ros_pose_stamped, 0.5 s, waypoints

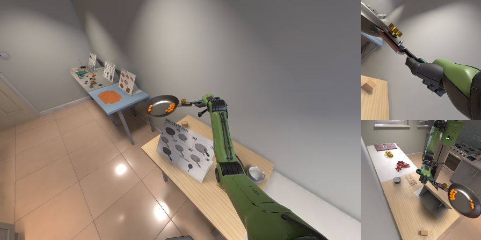R 757 -241 403, 46 -24 -85, 89 12 45, 0, tips 78 75 75, 22 43 64, 5 40 65, -10 36 57. Base. Head -6 41. Camera 137 -9 850, 75 -7 -66, -10 -100 0
pose: {position: {x: 0.7574, y: -0.2407, z: 0.4034}, orientation: {x: 0.657, y: 0.703, z: 0.074, w: 0.260}}
gripper: {position: 0.0000}
thumb: {thumb_x: 0.0777, thumb_y: 0.0747, thumb_z: 0.0752}
index: {index_x: 0.0216, index_y: 0.0432, index_z: 0.0636}
middle: {middle_x: 0.0054, middle_y: 0.0399, middle_z: 0.0645}
ring: {ring_x: -0.0096, ring_y: 0.0361, ring_z: 0.0571}
base: {forward: 0.0000, left: 0.0000, turn_left: 0.000}
head: {pan: -0.099, tilt: 0.720}

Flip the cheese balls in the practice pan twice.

pose: {position: {x: 0.7603, y: -0.2403, z: 0.4135}, orientation: {x: 0.654, y: 0.704, z: 0.075, w: 0.266}}
thumb: {thumb_x: 0.0722, thumb_y: 0.0859, thumb_z: 0.0630}
index: {index_x: 0.0217, index_y: 0.0442, index_z: 0.0626}
middle: {middle_x: 0.0062, middle_y: 0.0395, middle_z: 0.0637}
ring: {ring_x: -0.0099, ring_y: 0.0378, ring_z: 0.0540}
